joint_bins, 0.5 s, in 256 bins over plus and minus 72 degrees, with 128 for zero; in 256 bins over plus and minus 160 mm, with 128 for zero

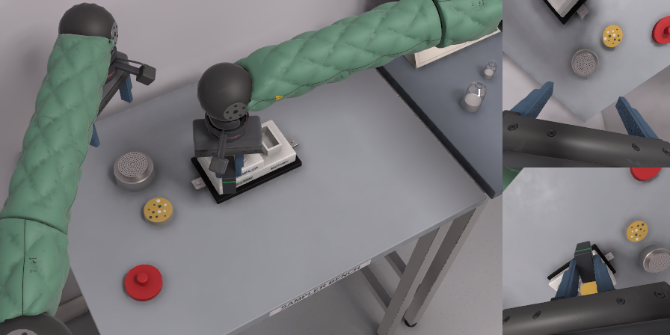R joints 105 6 -99 90 -75 83 -75, 717 226 148, 0 0 -100, 41 91 0, 23. L joints 103 48 -96 83 97 -95 71, 894 370 186, 0 0 -100, -59 81 0, 102. Torso joints 566. Camera 116 528 1135, 49 -28 -83, -49 -87 1

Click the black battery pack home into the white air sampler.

126 143 129 127 125 132 85 0 121 129 126 134 124 137 164 236 128
